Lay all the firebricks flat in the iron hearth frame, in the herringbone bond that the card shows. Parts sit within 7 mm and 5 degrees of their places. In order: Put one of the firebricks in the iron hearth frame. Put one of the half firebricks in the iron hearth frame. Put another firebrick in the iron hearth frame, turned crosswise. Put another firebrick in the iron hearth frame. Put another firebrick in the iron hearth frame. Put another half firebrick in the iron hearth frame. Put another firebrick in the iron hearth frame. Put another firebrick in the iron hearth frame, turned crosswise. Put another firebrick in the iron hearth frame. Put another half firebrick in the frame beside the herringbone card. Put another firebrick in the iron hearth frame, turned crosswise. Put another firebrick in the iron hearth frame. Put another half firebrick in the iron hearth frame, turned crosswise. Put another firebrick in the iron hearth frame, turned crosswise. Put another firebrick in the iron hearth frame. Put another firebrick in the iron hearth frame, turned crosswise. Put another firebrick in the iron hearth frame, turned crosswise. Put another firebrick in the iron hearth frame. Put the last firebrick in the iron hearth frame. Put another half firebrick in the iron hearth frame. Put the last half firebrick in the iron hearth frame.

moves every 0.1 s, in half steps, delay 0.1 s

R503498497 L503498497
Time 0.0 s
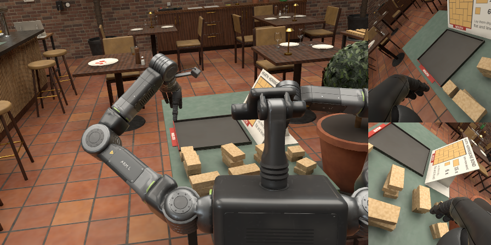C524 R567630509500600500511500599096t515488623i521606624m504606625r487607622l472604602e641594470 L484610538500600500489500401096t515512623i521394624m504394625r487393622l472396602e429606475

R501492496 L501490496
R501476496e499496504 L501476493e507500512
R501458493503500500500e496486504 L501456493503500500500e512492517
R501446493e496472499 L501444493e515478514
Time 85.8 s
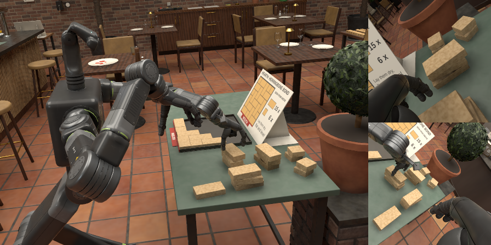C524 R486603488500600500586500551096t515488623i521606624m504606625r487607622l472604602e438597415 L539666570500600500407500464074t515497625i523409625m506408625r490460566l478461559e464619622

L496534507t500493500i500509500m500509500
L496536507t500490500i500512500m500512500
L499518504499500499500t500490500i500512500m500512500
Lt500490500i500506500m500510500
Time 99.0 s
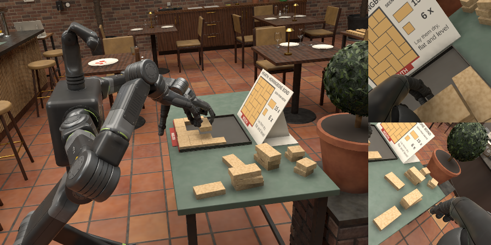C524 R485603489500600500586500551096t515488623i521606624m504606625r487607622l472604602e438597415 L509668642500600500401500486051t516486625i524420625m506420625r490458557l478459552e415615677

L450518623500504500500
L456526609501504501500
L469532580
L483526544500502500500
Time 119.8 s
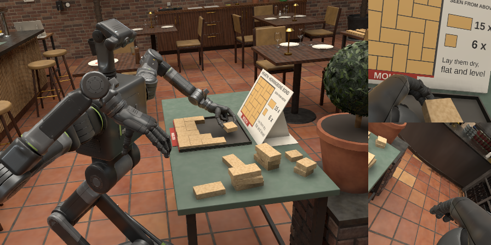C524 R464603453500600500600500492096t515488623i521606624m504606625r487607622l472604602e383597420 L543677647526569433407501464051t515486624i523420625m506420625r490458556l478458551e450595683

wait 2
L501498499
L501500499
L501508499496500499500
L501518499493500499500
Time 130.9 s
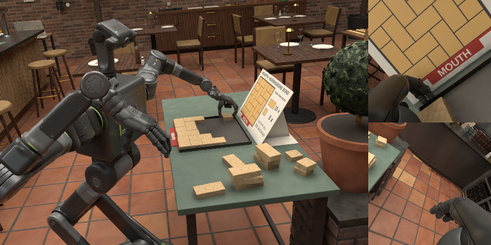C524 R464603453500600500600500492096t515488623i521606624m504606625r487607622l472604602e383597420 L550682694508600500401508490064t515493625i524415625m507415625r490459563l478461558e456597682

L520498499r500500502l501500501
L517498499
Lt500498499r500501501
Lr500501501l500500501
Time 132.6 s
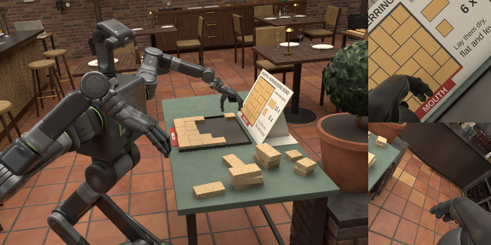C524 R464603453500600500600500492096t515488623i521606624m504606625r487607622l472604602e383597420 L551665669505600500401505512073t514497624i524409625m506409625r490460566l478461560e452592682

L497476366499534504500
L498478367500534506500
L497482369502534504500
L495484364502534504500e554522495
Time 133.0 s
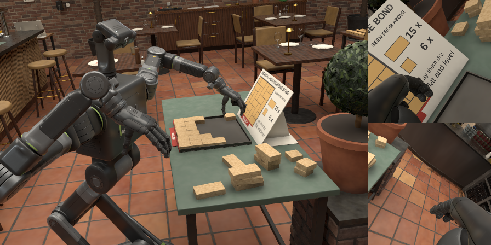C524 R464603453500600500600500492096t515488623i521606624m504606625r487607622l472604602e383597420 L549660639502600500407502537073t514497624i524409625m506409625r490460566l478461560e459592682

L497486366500532503500e556526495
L497486363499534501500e566530491
L495490364500534500500
L496492367500534500500
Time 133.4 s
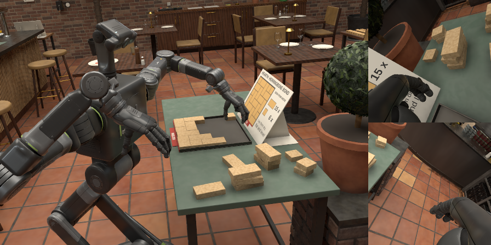C524 R464603453500600500600500492096t515488623i521606624m504606625r487607622l472604602e384597420 L548657613500600500418500557073t514497624i524409625m506409625r490460566l478461560e471598680

L495494364500534500500
L497496366499534501500
L497498366500534500500
L496500367500534500500e601540436
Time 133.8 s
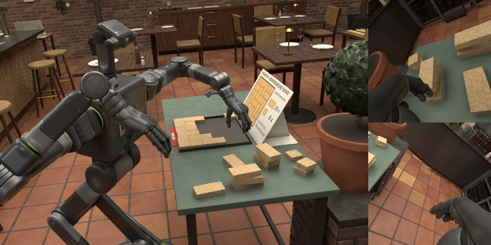C524 R464603453500600500600500492096t515488623i521606624m504606625r487607622l472604602e384597420 L547657587500600500434500575073t514497624i524409625m506409625r490460566l478461560e491606672

L495502364499534499500e598536427
L496504367499532499500e593532418
L494508369500532500500e589536408
L494510366500534500500e583532400
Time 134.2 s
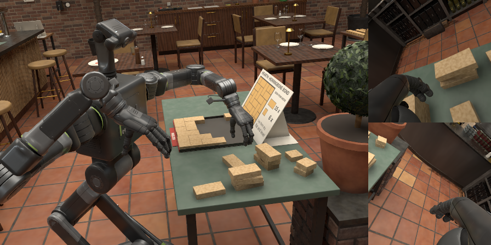C524 R464603453500600500600500492096t515488623i521606624m504606625r487607622l472604602e383597420 L546657563500600500450500586073t514497624i524409625m506409625r490460566l478461560e505611660

L494514369499534499500e574528391
L494522374499532499500
L494528396499526499500
L496534425500518500500
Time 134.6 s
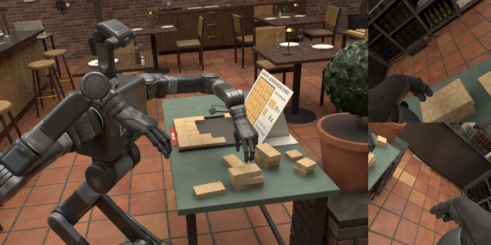C524 R464603453500600500600500492096t515488623i521606624m504606625r487607622l472604602e383597420 L544662535500600500473500596073t514497624i524409625m506409625r490460566l478461560e522619634

L499528460499510499500
L500516486
hold
hold
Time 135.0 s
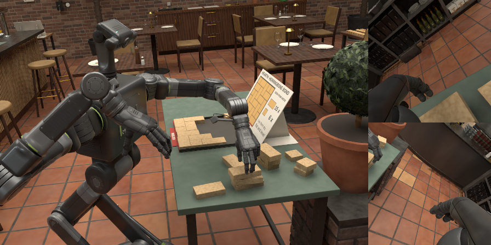C524 R464603453500600500600500492096t515488623i521606624m504606625r487607622l472604602e383597420 L544666529501600500477500597073t514497624i524409625m506409625r490460566l478461560e524621629

hold
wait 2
L499498504
hold
L500498506
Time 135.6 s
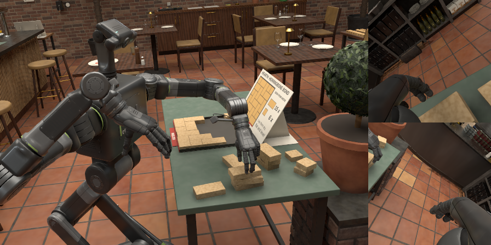C524 R464603453500600500600500492096t515488623i521606624m504606625r487607622l472604602e383597420 L544666530501600500477501597073t514497624i524409625m506409625r490460566l478461560e524621630

hold
L500498503
hold
L499500501t501498500i500502500m500502500
L501518501501500501500t501492500i500508500m500508500
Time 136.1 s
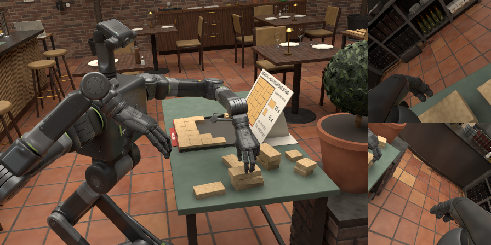C524 R464603453500600500600500492096t515488623i521606624m504606625r487607622l472604602e383597420 L544666530501600500477501597073t515497624i524409625m506409625r490460566l478461560e523621630

L501538501t500488500i500512500m500512500
L501538501t500489500i500512500m500512500
L501522501t500489500i500510500m500511500
L501508501t500495500i499502500m500501500l500500499
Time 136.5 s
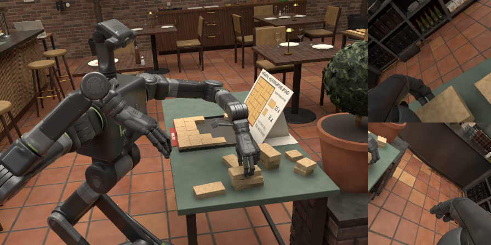C524 R464603453500600500600500492096t515488623i521606624m504606625r487607622l472604602e383597420 L544672530500600500477500597053t515488625i524420626m506420626r490460566l478461560e523624630

Lt501483497i499506499m500505498r500500497l500500498
Lt502471494i498511498m500510497l501500497
L500502503t502471494i499513498m500512497r500500497
Lt502469493i499517497m500516496r500500497l501499497
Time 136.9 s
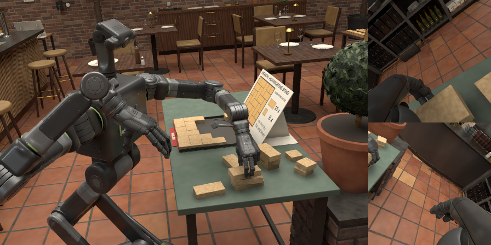C524 R464603453500600500600500492096t515488623i521606624m504606625r487607622l472604602e383597420 L544672530500600500477500597051t515486624i524420625m506420625r490460563l479461557e523624630

L500492508499498501500
L499474524499492501500r500500497l500500498
L502456551500484500500i498516498r500499497l500500498
L500448588500474500500
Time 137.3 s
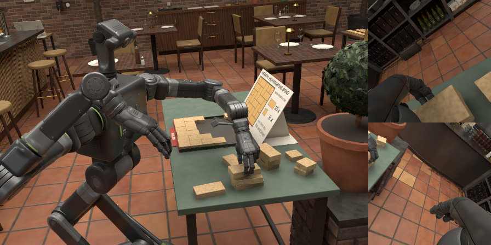C524 R464603452500600500600500492096t515488623i521606624m504606625r487607622l472604602e383597420 L545670533499600500474500597051t515486624i525421625m507420625r490460560l479460555e522623632

L500456617500466500500t503469493r500499497l500499498e451460602
L500468632500462500500e436458610
L502476636500462500500
L502484636500462500500r500499499l500499498
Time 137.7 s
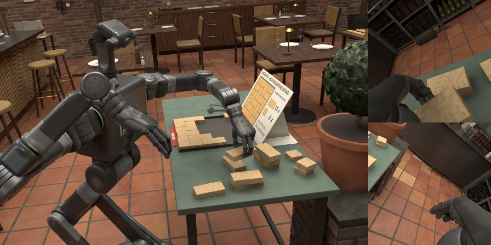C524 R464603453500600500600500492096t515488623i521606624m504606625r487607622l472604602e383597420 L545662556500600500452500588051t515486624i524420625m507420625r490459557l478459552e514616650

L500490634501460501500
L500494634501460501500
L502496633500460500500r499499499
L502498636501460501500
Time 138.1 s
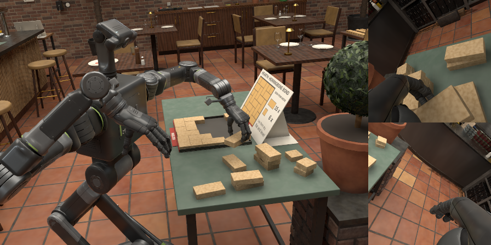C524 R464603453500600500600500492096t515488623i521606624m504606625r487607622l472604602e383597420 L545661583500600500430500572051t515486624i524421625m507420625r490458556l478458551e496609668

L502500633501462501500
L502504633501462501500
L502506633500460500500e409460527
L503506634501460499500e416466520
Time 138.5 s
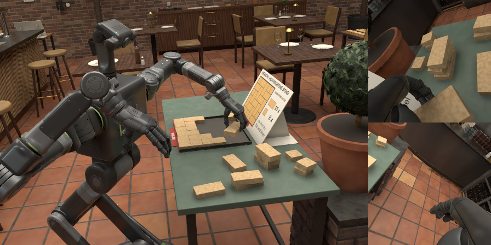C524 R464603453500600500600500492096t515488623i521606624m504606625r487607622l472604602e383597420 L546662613499600499412500547051t515486624i524421625m507420625r489457556l478458550e472597679

L503508634503460500500e428470512
L502510633501460501500e439472506
L502514633501460501500e446478505
L503516631500460500500
